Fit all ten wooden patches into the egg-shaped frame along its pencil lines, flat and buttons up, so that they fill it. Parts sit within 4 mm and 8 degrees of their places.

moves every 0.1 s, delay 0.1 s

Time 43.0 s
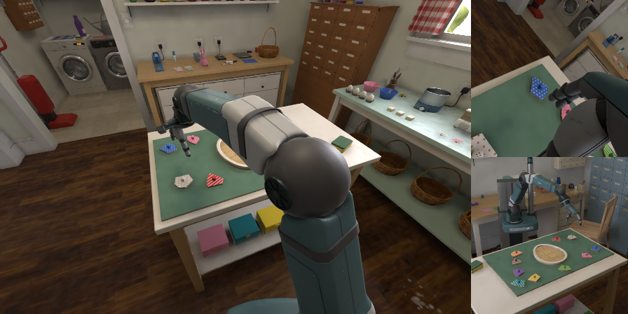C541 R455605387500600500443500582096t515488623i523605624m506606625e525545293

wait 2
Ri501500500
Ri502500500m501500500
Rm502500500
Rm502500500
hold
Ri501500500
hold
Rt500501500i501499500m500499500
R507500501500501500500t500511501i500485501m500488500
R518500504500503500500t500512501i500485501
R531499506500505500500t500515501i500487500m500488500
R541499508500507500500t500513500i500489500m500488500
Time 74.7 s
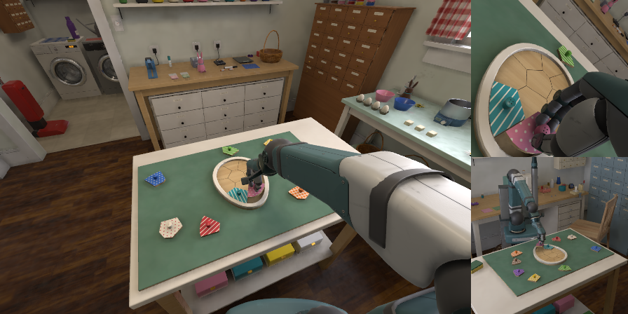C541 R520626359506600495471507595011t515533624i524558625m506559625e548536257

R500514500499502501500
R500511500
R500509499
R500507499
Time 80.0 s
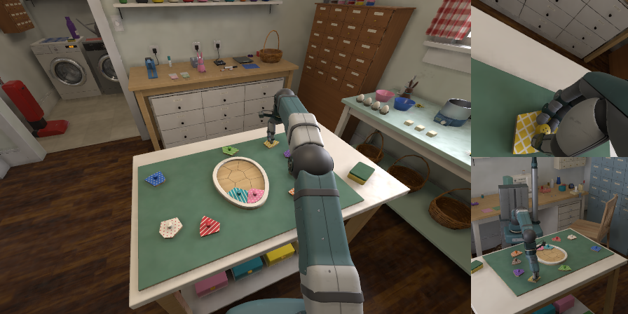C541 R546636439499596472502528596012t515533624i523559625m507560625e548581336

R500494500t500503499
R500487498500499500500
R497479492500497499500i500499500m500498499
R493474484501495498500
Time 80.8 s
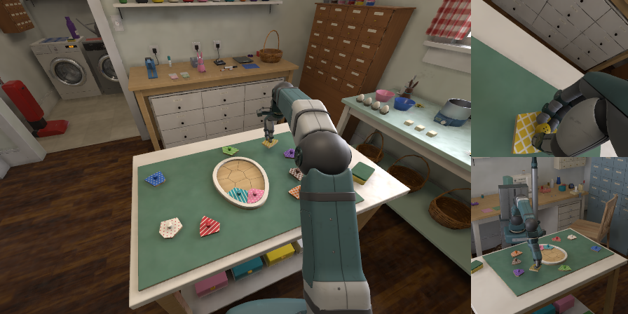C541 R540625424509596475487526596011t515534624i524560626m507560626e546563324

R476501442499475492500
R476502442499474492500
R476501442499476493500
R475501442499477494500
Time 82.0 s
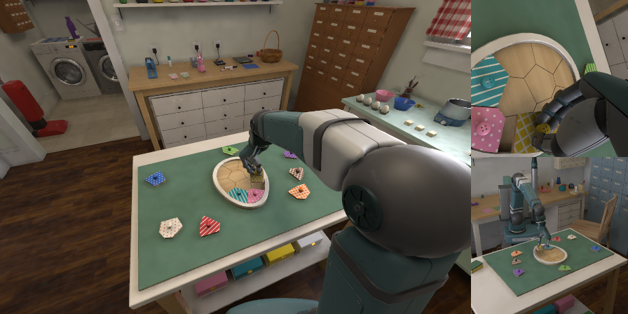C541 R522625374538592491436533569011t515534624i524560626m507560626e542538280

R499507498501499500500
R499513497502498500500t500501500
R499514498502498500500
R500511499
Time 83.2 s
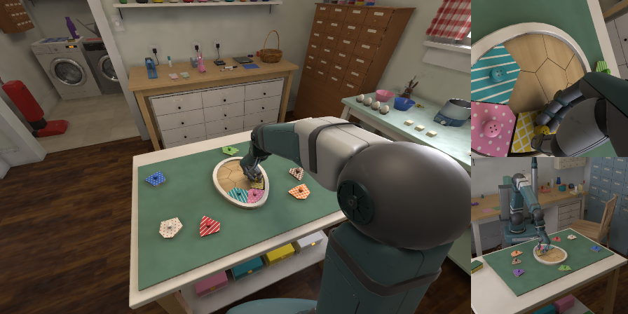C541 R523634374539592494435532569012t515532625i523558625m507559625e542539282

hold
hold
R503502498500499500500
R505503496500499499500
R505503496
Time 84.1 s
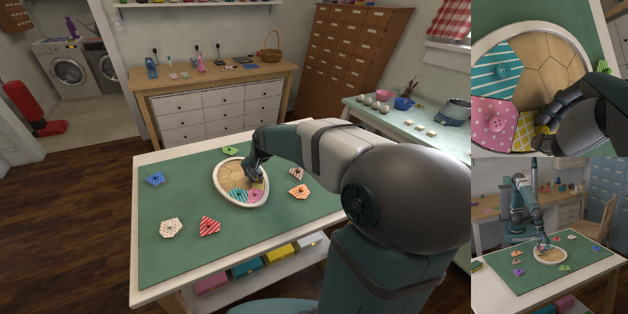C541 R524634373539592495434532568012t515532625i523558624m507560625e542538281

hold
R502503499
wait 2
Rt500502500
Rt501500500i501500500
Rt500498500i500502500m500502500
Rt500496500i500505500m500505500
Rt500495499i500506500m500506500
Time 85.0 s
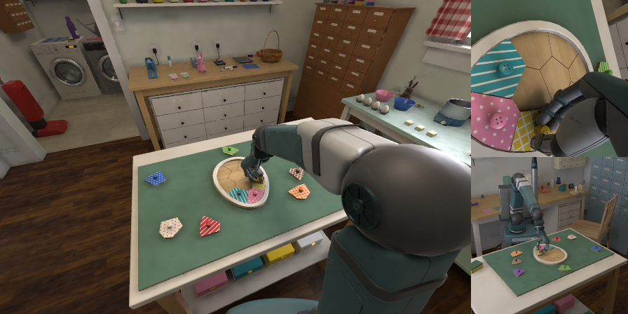C541 R524634373540592496433532567013t516531625i523558624m507560625e543538280

Rt500496500i500506501m500504500
Ri500506502
Ri500507502
R502498500
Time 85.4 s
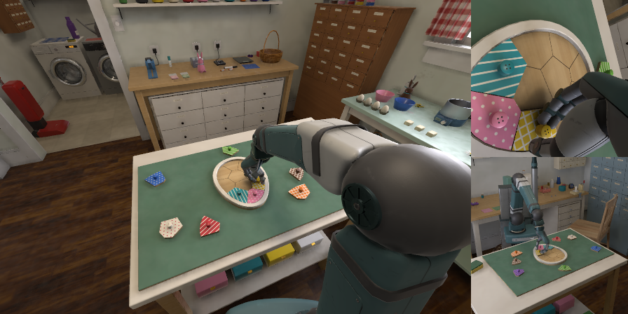C541 R524634373540591496433532566021t515526625i523560623m507565625e543538280

R502492500i501508502
R504486504500501500500i501507502
R510483511500505501500i501501501
R519486521499510502500t500501500
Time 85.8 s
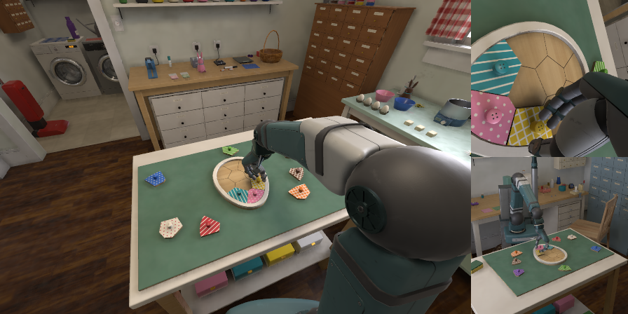C541 R525630374540591496433532567026t515526625i523568626m507565625e543538279

R528491531499516503500m500501501
R534495538499522505500
R538498542499526506500
R540499543499529507500
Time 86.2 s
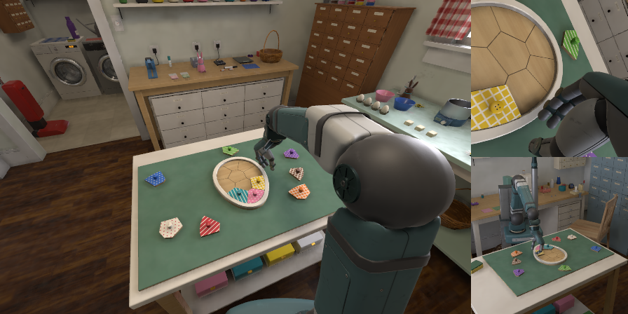C541 R536627386532593484451531582025t515527625i524566626m507566626e544540287

R542500543500532508500
R542500541501532509500
R541500541501529508500
R539501539500525506500
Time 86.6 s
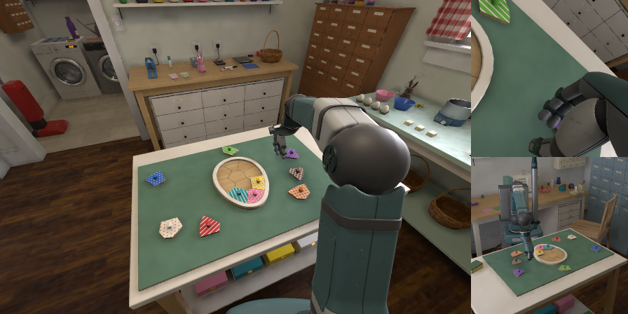C541 R552627404511596473488528595025t515527625i524566626m507566626e548547303

R537504537500520505500
R530508530501514503500
R521512521501509502500
R512510511501505501500
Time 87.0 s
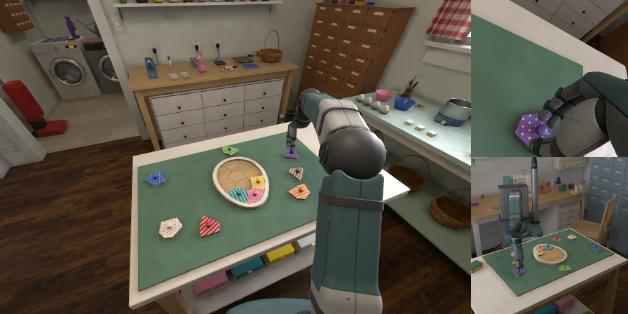C541 R564629418497596472511528595025t515527625i524566626m507566626e554556316

R505505504
hold
hold
hold
R500506499t500506500i500494500m500494500
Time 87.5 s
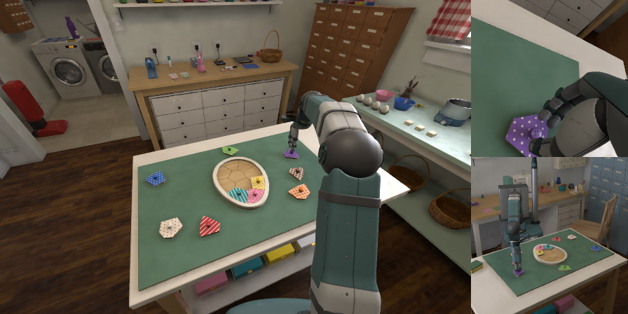C541 R566631420496596473514528595025t515527625i524566626m507566626e555559319

R500512499
R500514499t500506500i500493500m500494500
R500512500t500506499i500493499m500494499
R500507500t500501500i500493500m500494500
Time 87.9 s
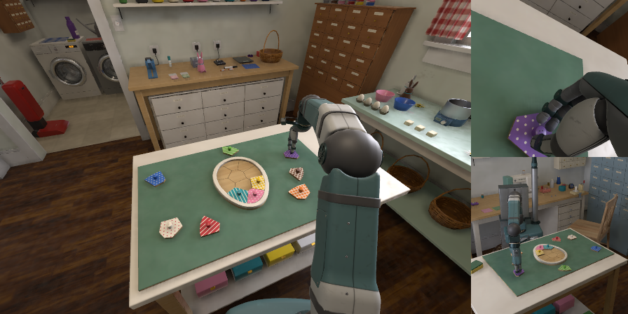C541 R566634419496596473514528595015t515532625i524562626m507561626e555559319

Rt500502499i500497499m500499499
Rt500505498i499500499m500500499
hold
Rt500505499
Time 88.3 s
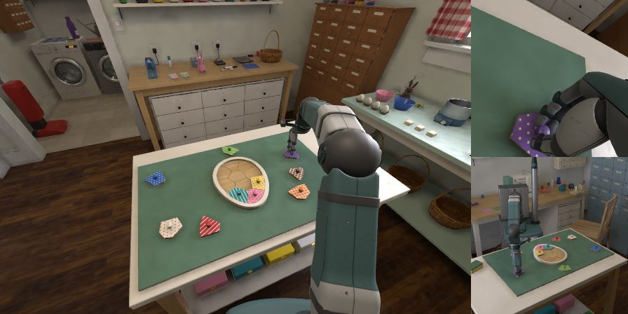C541 R566636419496596473514528595011t516532625i524557625m507558625e555560320

Ri500499500
hold
R500499500
R500494500
R499487499500501500500
R494478494501501501500
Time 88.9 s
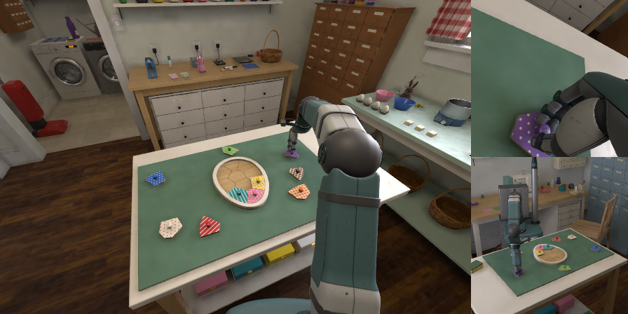C541 R566635419496596473514528595011t515533625i524558626m507559625e555559319

R486475487501502501500
R473479477501502502500
R461487468501503504500
R455493462501505505500
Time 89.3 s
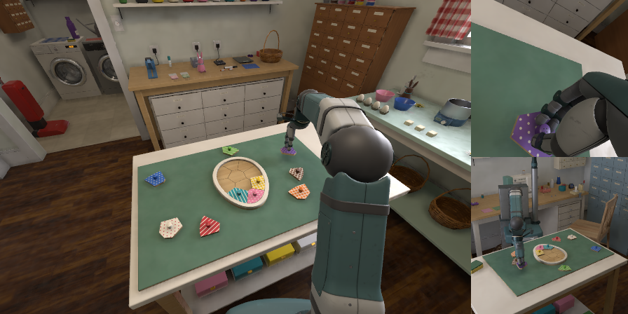C541 R558626412493596474516526595011t515533625i524558626m507559625e553553312

R453497459501508506500
R453500460500509507500
R452501460499509507500
R452500460499507507500
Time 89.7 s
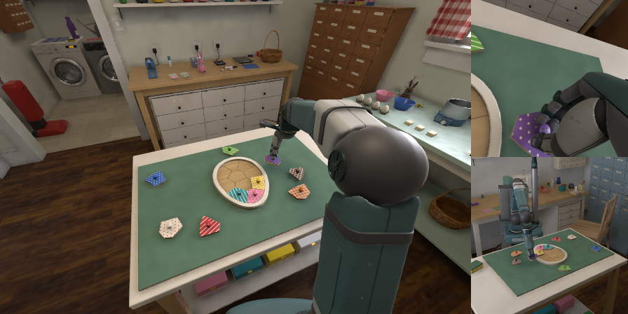C541 R541625398483596477523526594011t515533625i524558626m507559625e547543296

R452500460498504506500
R455500463498501505500
R459500468498499503500
R467500475499497502500
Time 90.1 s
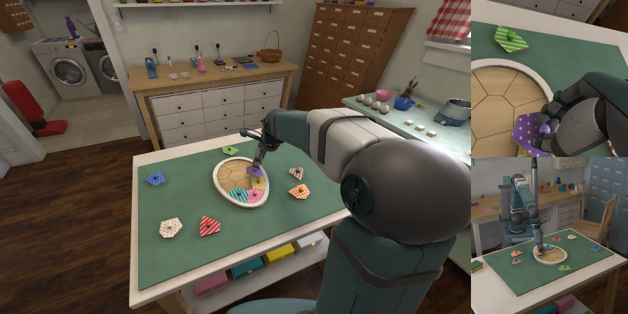C541 R520625380473594477526530592011t515533625i524558626m507559625e544539283

R476500483499497501500
R486500491
hold
hold
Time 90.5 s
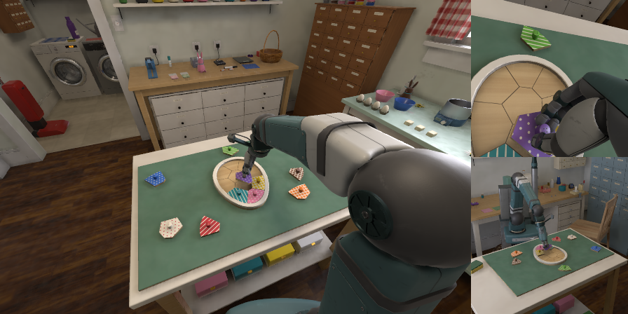C541 R513625374472593475523532592011t515533625i524558626m507559625e543538278

hold
R500506500499501501500
R500513500499502501500
R500514500499502501500
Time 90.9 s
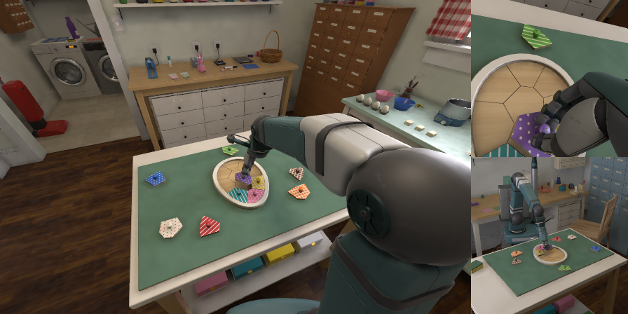C541 R512627373472593475524532592011t515533625i524558626m507559625e543538278

R500511499
R500508500t500503499
R500508500
R500507500
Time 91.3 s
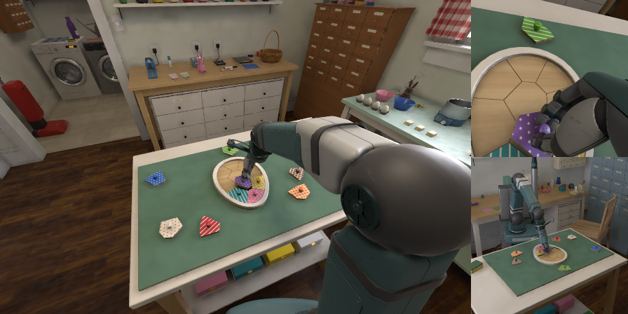C541 R512631373471592474525533591011t515533625i524558626m507559625e542538280

R499506499
R498505499
R498505500
R498504500m500499500
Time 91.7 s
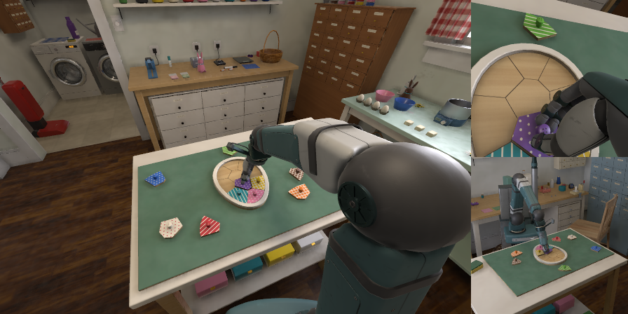C541 R511634373471592474525533591011t515532625i524558625m507559625e542538281

hold
hold
hold
R500501499500501500500
R502501498500502501500
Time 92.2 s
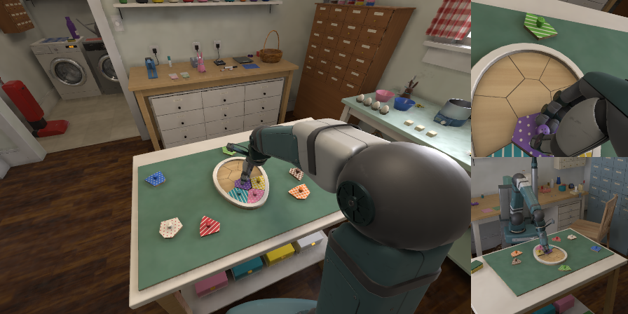C541 R511634373471592475524533591011t516532625i524558625m507558624e542538282

R502502497
R502502497499502500500
hold
hold
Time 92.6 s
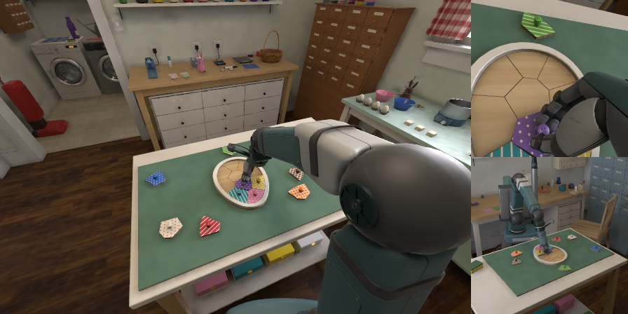C541 R512634373470592475526533591011t516532625i524558625m507558624e542538281

hold
R501501498500502501500
R502502497499504502500
R502502497499505502500
R501502498499505502500
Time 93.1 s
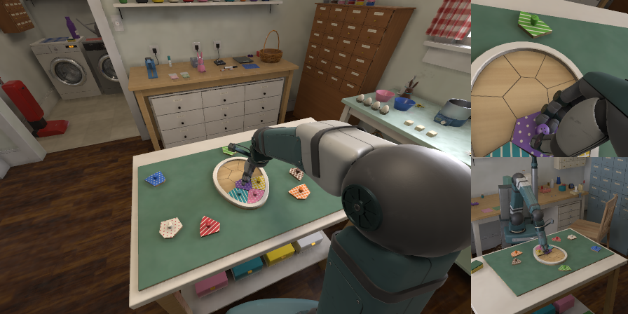C541 R512634372468592476529533590011t516532625i524558626m507558624e542538280

R501502498
hold
R500502498499501500500
hold
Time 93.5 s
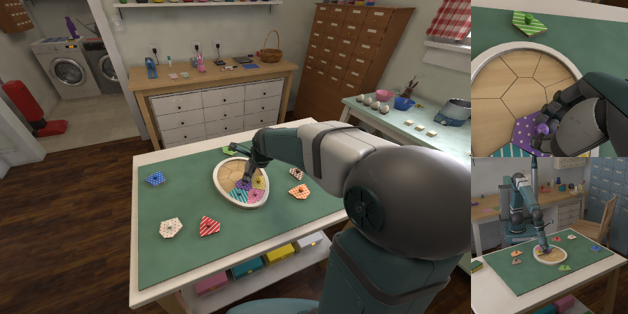C541 R513634372466591478532534589011t516532625i524558626m507558624e543538279

hold
Rt500503500
Rt500501500i500499500
Rt500499500i500501500m500501500
Rt500497500i500503500m500504500
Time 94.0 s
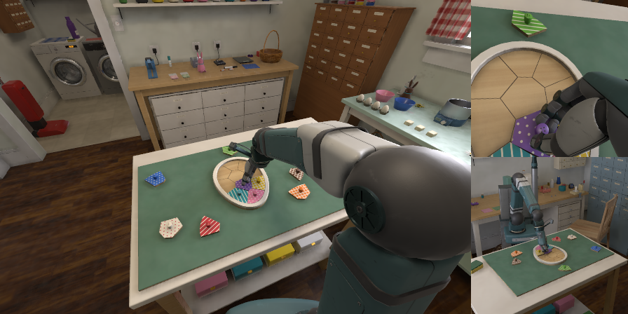C541 R513634372465591477532534588011t516532625i524558626m507558624e543538279

R500502499t500495499i500505499m500506500
Rt500495499i500508499m500509501
Rt500497499i500508499m500510502
Ri499507500m500511503
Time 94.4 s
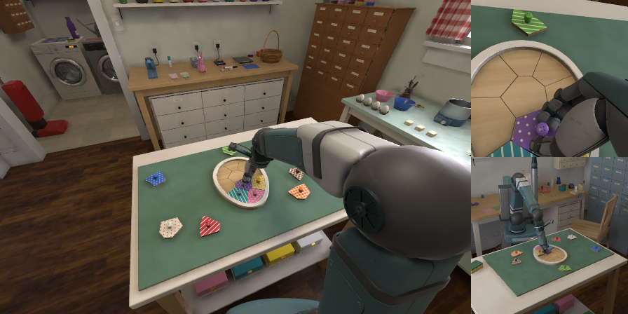C541 R513634372465591477533534588019t516528624i524563625m507560623e543538280

R500500500i499505501m500511504
R500495500t500501501m499511504
R498489500500499500500
R487484502500496499500i500498500m500507502
